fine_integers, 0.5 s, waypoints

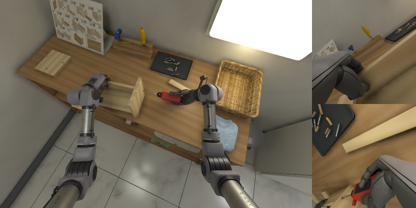R 586 -85 857, 13 99 -5, 21 -8 -98, 21, tips 2 24 122, 21 46 118, 5 75 125, -14 79 121, -33 70 109. L 659 289 836, 35 -11 -93, -90 24 -37, 9, tips 15 -37 123, 22 -61 126, 5 -61 127, -12 -63 121, -30 -56 109. Base. Head 0 66. Camera 220 0 1528, 41 0 -91, 0 -100 0
58591,-8516,85692,-16257,-731,-2651,2139,162,2416,12239,2052,4649,11814,500,7461,12473,-1362,7870,12145,-3283,6973,10873,65864,28904,83632,-17515,22937,-4472,883,1493,-3737,12288,2172,-6138,12553,500,-6102,12652,-1223,-6331,12107,-2988,-5569,10930,0,0,0,-1,11499

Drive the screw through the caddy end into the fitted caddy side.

57966,-10326,85834,-16289,-873,-2899,671,1980,6727,10460,2059,4610,11799,500,5153,11601,-1164,7192,12058,-2783,6773,10873,65741,28468,83644,-18258,23756,-3104,0,2380,-7476,10271,1976,-3585,11361,500,-3927,11363,-1126,-5266,11641,-3007,-5560,10931,12,-1,3,-9,11499
